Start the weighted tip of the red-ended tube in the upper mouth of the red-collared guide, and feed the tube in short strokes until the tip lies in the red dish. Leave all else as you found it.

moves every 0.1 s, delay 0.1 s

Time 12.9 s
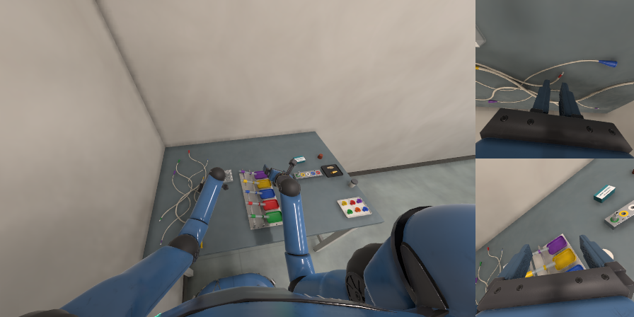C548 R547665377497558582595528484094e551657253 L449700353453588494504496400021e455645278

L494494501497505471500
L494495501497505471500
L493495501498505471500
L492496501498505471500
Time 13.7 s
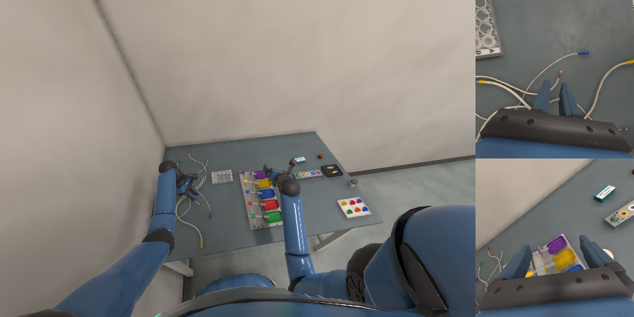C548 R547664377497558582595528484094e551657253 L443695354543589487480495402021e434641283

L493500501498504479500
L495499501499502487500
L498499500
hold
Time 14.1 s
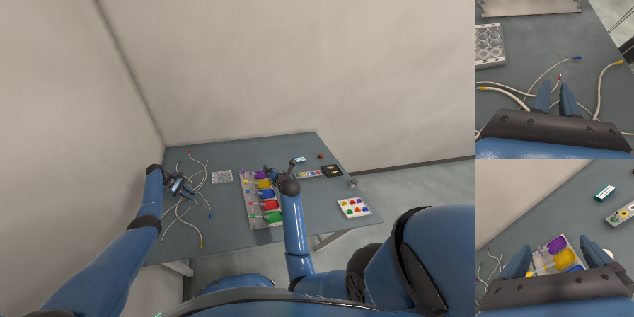C548 R547665377497558582595528484094e552657253 L440695354568571482474500403021e425633292

L501500499500500500500
hold
hold
hold
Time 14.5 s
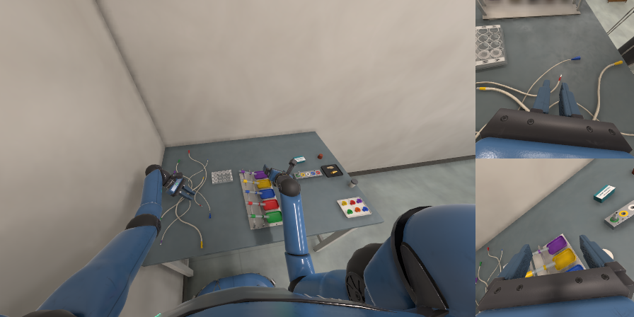C548 R547665377497558582595528484094e551657253 L440695354569571482474500403021e425633292

L501501499500501500500
L507506495500504501500
L513512492501506502500
L513517491501507503500
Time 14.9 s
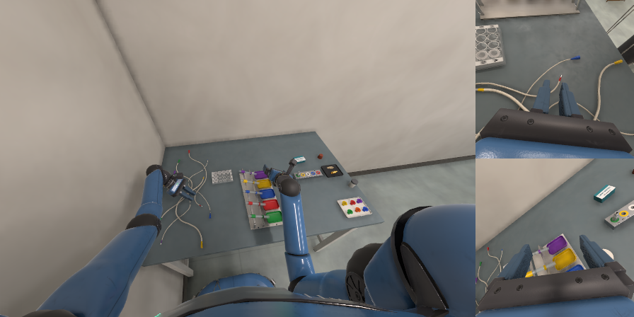C548 R547665377497558582595528484094e551657253 L441696353568571480472500404021e426633292

L508518493500507503500
L504514497
L501510500
L500508500501501500500
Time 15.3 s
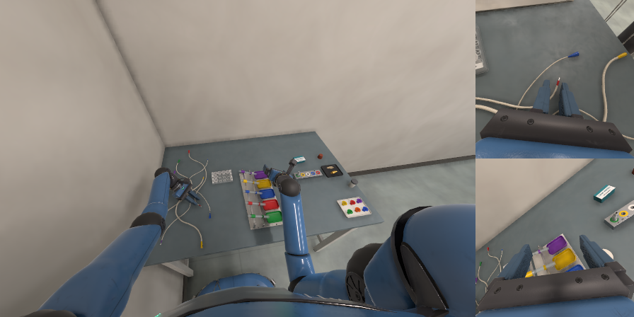C548 R547665377497558582595528484094e551657253 L445704351563573475464499407021e428632293

L500506500
L500503500500500500500
hold
hold
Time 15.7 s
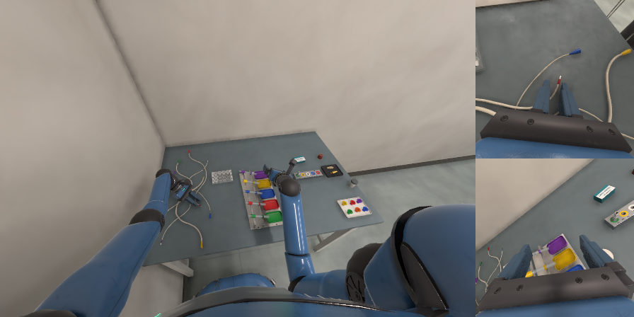C548 R547664377497557582595528484094e551657254 L445706351563573475463500407021e428630296

L500502500500500500479
hold
hold
hold
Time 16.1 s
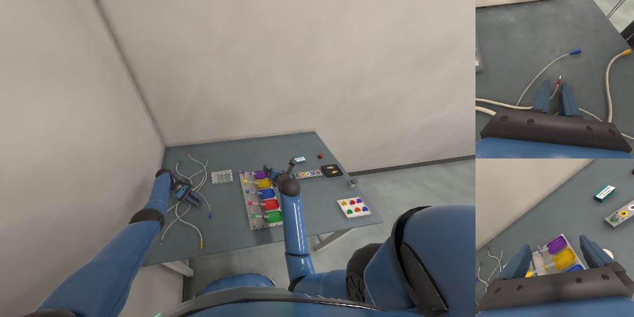C548 R547664377497558582595528484094e551657254 L445706351563573475463500407022e427630296

hold
hold
hold
hold
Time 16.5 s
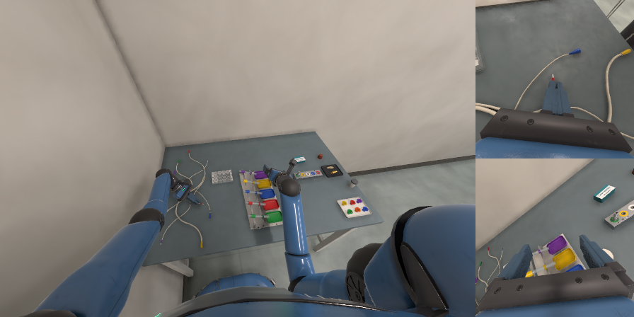C548 R547664377497558582595528484094e551657254 L445706351563573475463500407002e427630296

hold
hold
L500495500
L501487500
L506478499
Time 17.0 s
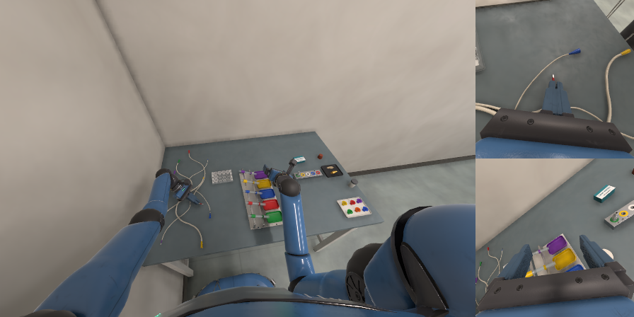C548 R547665377497558582595528484094e551657253 L445705351563573475463500407002e428631295

L510475496
L508483495
hold
hold
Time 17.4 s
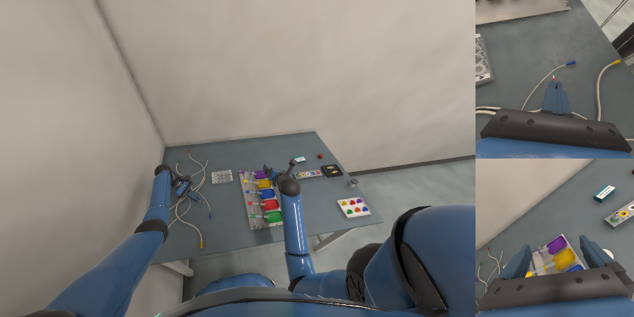C548 R547664377497558582595528484094e551657253 L447697350563574475463500407002e431637289

hold
hold
L500499500
hold
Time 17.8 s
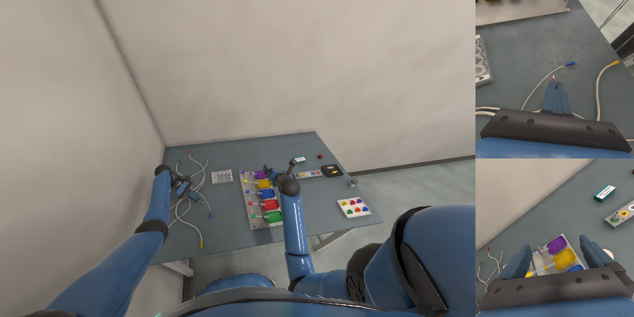C548 R547665377497558582595528484094e551657253 L448697350563573475463500407002e431637289

L500498501
L500499501
hold
hold
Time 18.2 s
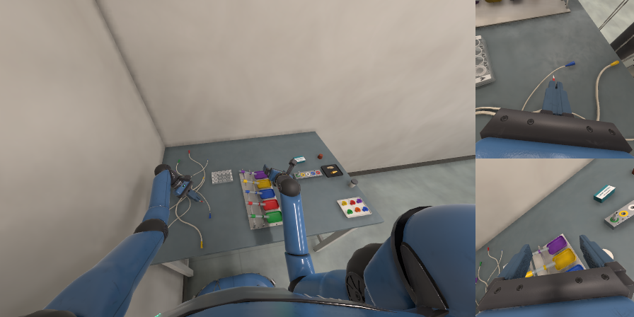C548 R547664377497558582595528484094e551657253 L448696350563573475463500407002e430637289

hold
L502497495502497502500
L504493490504494505500
L507490484506491506500
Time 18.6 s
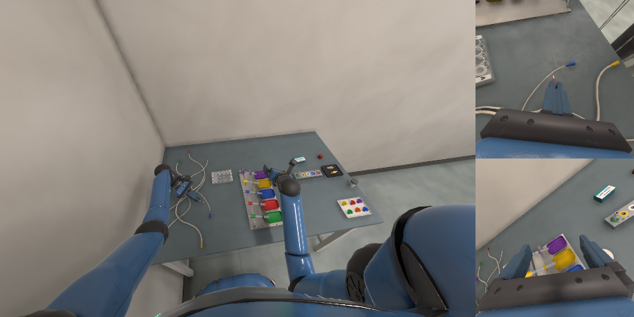C548 R547665377497558582595528484094e551657253 L448696349563574477465501407002e431639286

L510487481507489505500
L517483478506488504500
L524478476505488504500
L531478479502490503500
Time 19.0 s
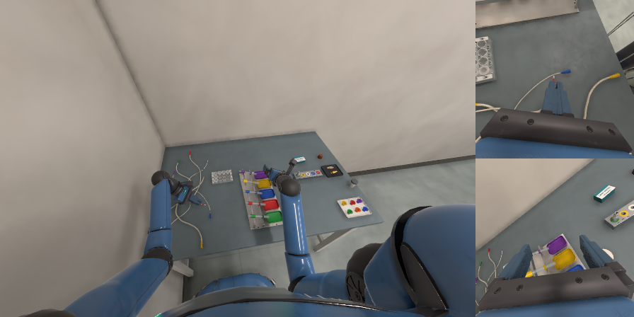C548 R547664377497558582595528484094e551657254 L453690342558581494480508402002e437650268

L537480485498492502500
L541484492495494502500
L543488498494495502500
L544492502493496503500
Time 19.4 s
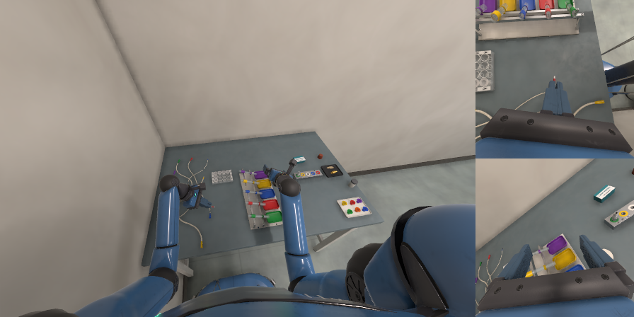C548 R547664377497558582595528484094e551657254 L468681335554584501492506400002e443654258

L544495505492496503500
L541498506495495502500
L537499507499493500500
L531501507501493499500
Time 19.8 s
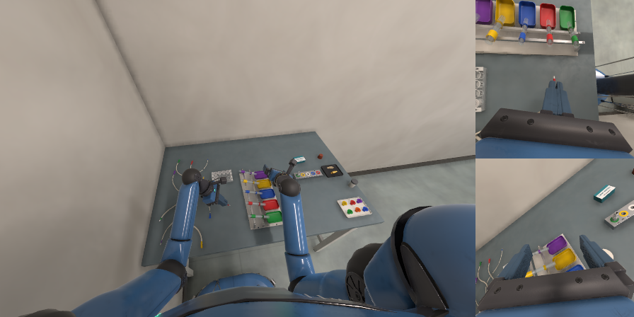C548 R547665377497558582595528484094e551657253 L487679337550586496499496400002e448652263

L525501506501494499500
L518501504501495499500
L513501503501497499500
L507501501
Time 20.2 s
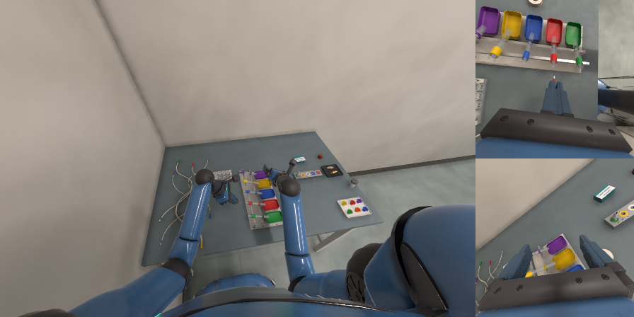C548 R547664377497558582595528484094e551657253 L499679339551586501508496400002e452652264

hold
hold
L500500500
hold
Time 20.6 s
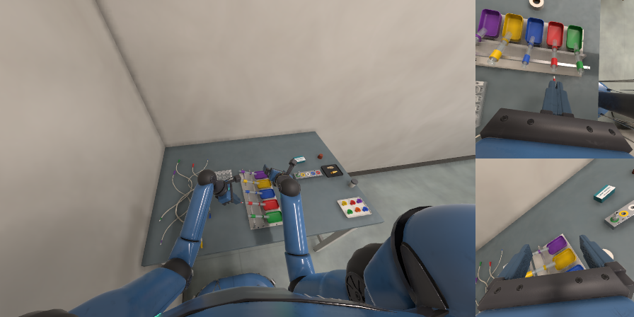C548 R547665377497558582595528484094e551657253 L501680340552586502509497400002e452652264

hold
hold
hold
L502501500
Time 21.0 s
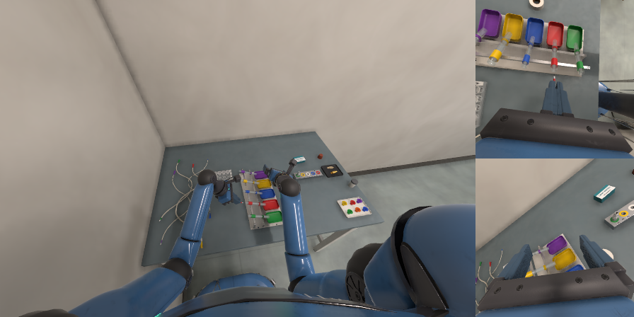C548 R547665377497558582595528484094e551657253 L501680340552586502509497400002e452652264

L505502501
L507502502
L507503502
L508504501
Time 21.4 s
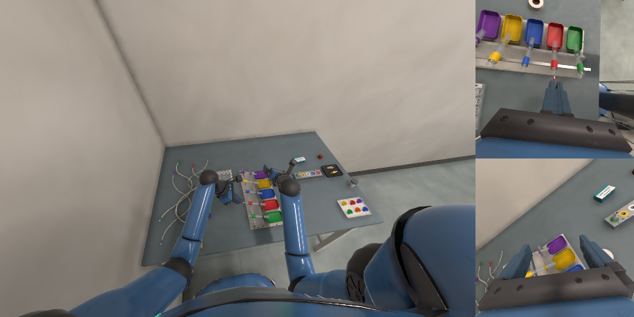C548 R547664377497558582595528484094e551657253 L503681340552586502509497400002e453651264

L508504501
L509504501500499501500
L509504502500499503500
L509503502500500503500
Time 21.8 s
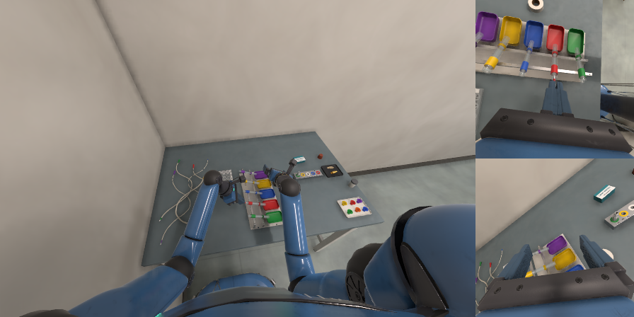C548 R547665377497558582595528484094e551657253 L506683341551586502510497401002e454651265

L509503501500500503500
L509504501
L508503501499500501540
L505501501500500501540
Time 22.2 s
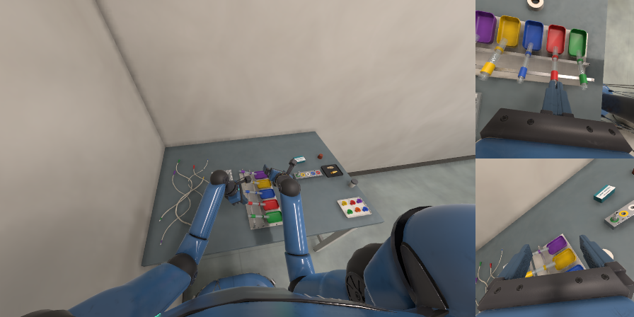C548 R547665377497558582595528484094e551657253 L510684341548588502510497401002e457650267

L501500500500500500540
L500500499500500500536
hold
hold
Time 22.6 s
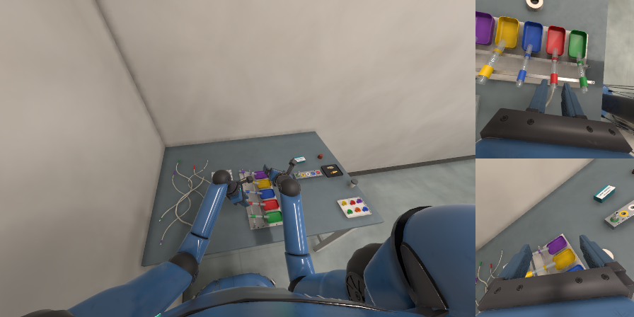C548 R547665377497558582595528484094e551657253 L512685342547588502510496401037e457650267

hold
hold
hold
hold
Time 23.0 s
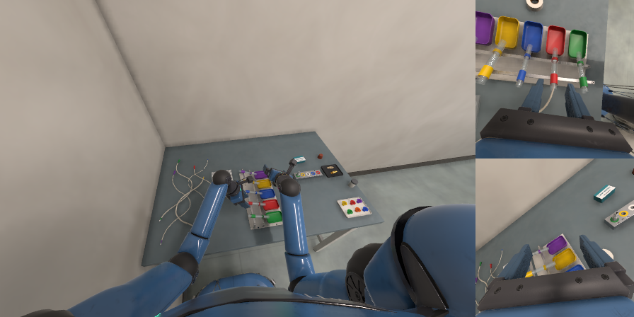C548 R547665377497558582595528484094e551657253 L512685342547588502510497401044e457650267

L499500500
hold
L500500500
hold
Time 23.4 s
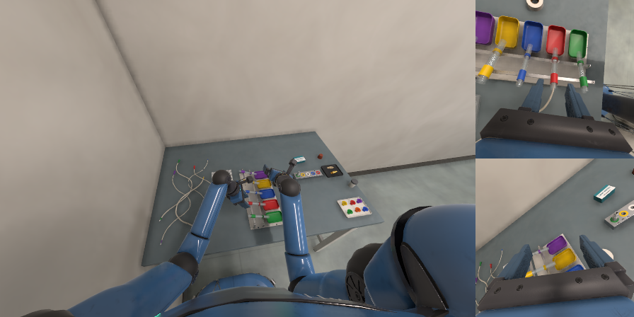C548 R547665377497558582595528484094e551657253 L511685342547588502510497401044e457650267

hold
L492503501499503492500
L484506502499506485500
L481507503499507483500
L483506503498507483489
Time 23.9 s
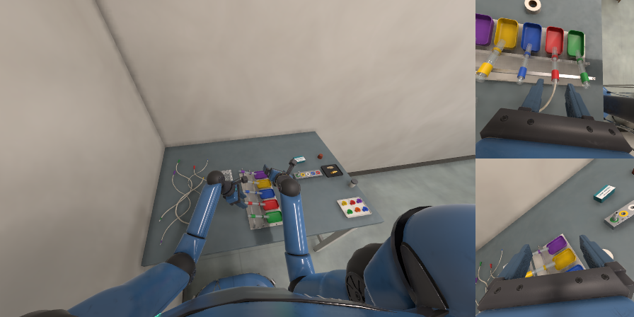C548 R547665377497558582595528484094e551657253 L508686342556583498505495400044e454650267

L487505503498507483500
L489504503498507483478
L491503502499507483500
L492503502499506484500
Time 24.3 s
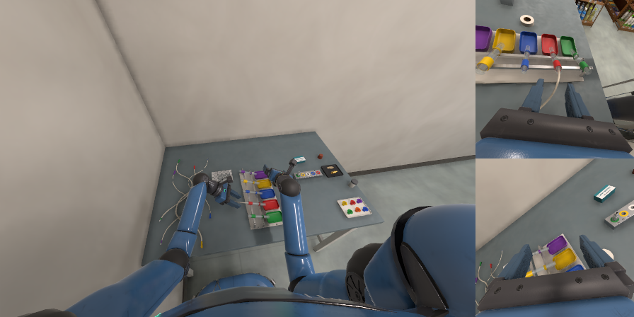C548 R547664377497558582595528484094e551657253 L502689344575565489492492401037e449649270

L495501501499504490500
hold
hold
L501500500500500500478
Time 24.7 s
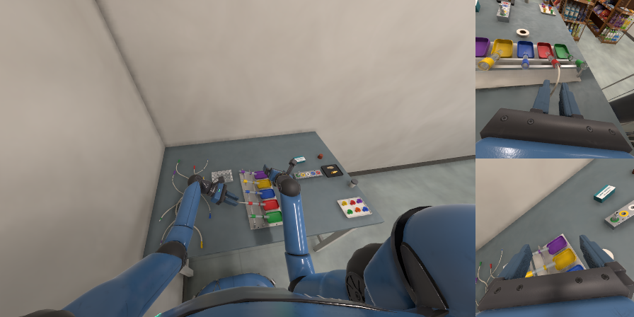C548 R547665377497558582595528484094e551657253 L500690344584552483485493401022e447647274

hold
hold
hold
hold
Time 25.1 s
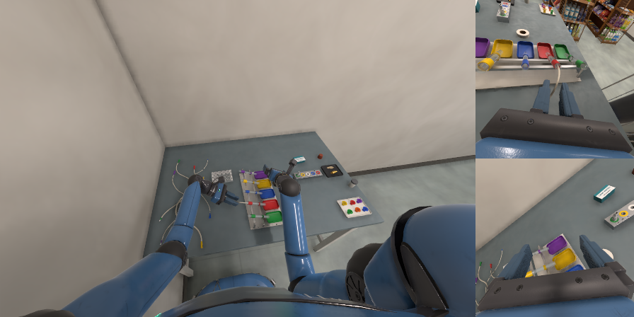C548 R547665377497558582595528484094e551657253 L500690344584552483485493401022e447647275

hold
L500499499500499502500
L500498498501497508500
L499497497501494514500
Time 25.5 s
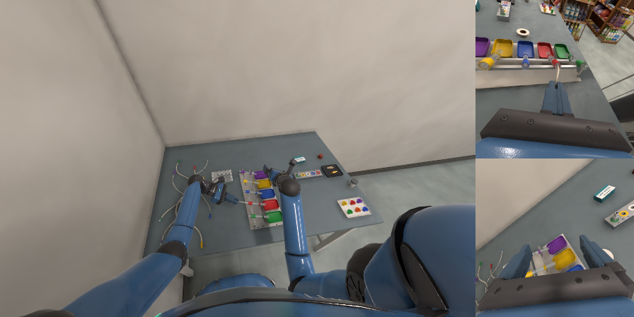C548 R547665377497558582595528484094e551657253 L500690344583553484485493401003e447647274

L499496496501493517500
L500495496502493517500
L501495496502493517500
L501495496502493517500
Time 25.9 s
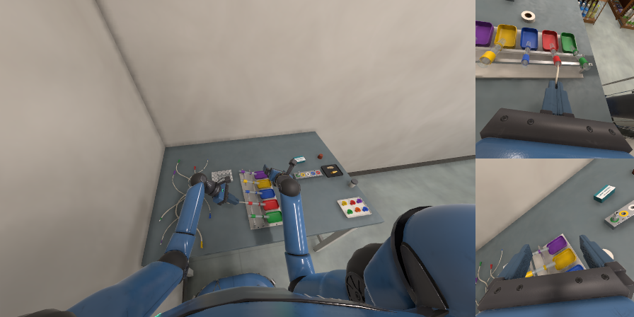C548 R547664377497558582595528484094e551657253 L499688343569572493497493400003e449650268

L501495497502493518500
L502496497501493518500
L504496496501493517500
L505496497502494516500
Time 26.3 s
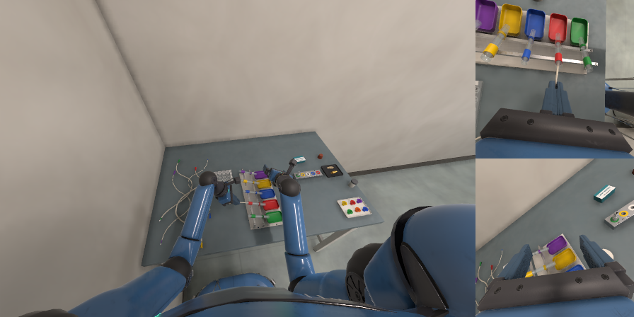C548 R547665377497558582595528484094e551657253 L500686341548588501510496401003e453651264

L509500499501496510500
L514503502
L516505503
L515504502500500500540
